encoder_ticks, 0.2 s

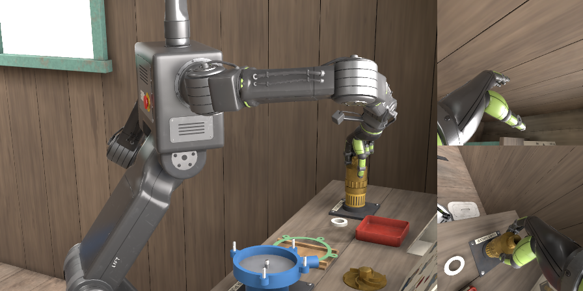R joints 99 40 -117 95 124 -39 -48, 478 -99 121, 1 0 -100, 13 99 0, 48, tips 17 15 124, 25 77 125, 7 78 125, -10 43 56, -22 42 51. L joints -27 14 70 124 96 -56 58, 297 481 265, 81 -58 11, -59 -77 25, 96, tips 15 12 123, 21 -106 124, 4 -106 125, -13 -107 122, -28 -104 102. Torso joints 431. Base. Camera -317 -1534 641, 26 93 -27, 96 -28 -2
3175,2500,720,3124,3458,1604,1500,48,17,15,124,25,77,125,7,78,125,-10,43,56,-22,42,51,1741,2209,2842,3463,3140,1407,2706,96,15,12,123,21,-106,124,4,-106,125,-13,-107,122,-28,-104,102,431,0,0,2048

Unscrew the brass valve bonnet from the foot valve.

3111,2448,809,2985,3553,1387,1186,32,17,51,114,22,58,121,6,59,120,-10,43,56,-22,42,51,1741,2211,2842,3463,3139,1407,2708,96,15,12,123,21,-106,124,4,-106,125,-13,-107,122,-28,-104,102,430,0,0,2048
